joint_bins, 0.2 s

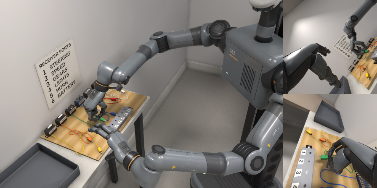R joints 57 51 -53 85 62 -60 31, 707 -182 40, -8 6 -100, 97 25 -6, 0, tips 18 39 108, 24 52 110, 6 44 66, -13 41 59. L joints 43 24 -6 72 108 -53 -83, 741 67 151, 54 -68 -50, -3 58 -82, 96, tips 17 13 122, 29 -106 123, 6 -107 125, -18 -107 121. Torso joints 572. Camera 842 789 929, -26 -74 -62, -93 37 -5

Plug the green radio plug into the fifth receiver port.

128 129 128 129 127 128 129 0 128 128 128 128 128 128 128 128 128 128 128 128 128 128 128 129 128 128 128 255 128 128 128 128 128 128 128 128 128 128 128 128 128
